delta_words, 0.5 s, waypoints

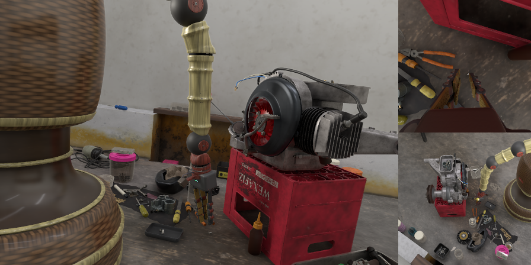R 75 479 959, 20 98 8, 63 -6 -77, 24. Camera 538, 2 18 98, 100 -10 0

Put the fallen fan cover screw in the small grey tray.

R right 14 down 10 near 8 tipnear 1 cw 6 tipleft 3
